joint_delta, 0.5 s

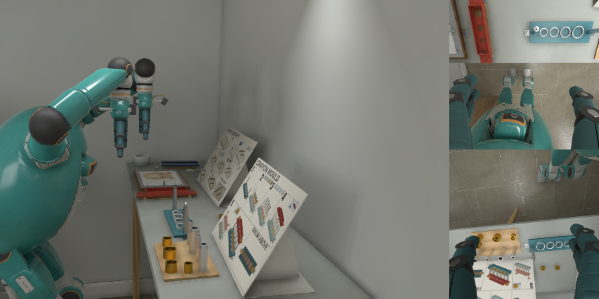R joints 46 109 23 123 -48 114 145, 285 -334 1125, 0 0 -100, 0 100 0, 126, tips 0 -75 146, 12 74 147, -12 74 147. L joints 141 39 -72 94 -58 98 1, 369 -45 1125, 0 0 -100, 0 -100 0, 126, tips 0 75 145, 12 -74 147, -12 -74 147. Torso joints 415. Camera 304 -1698 1392, 21 96 -19, 98 -21 4

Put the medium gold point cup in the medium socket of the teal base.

R498496495497495494472500
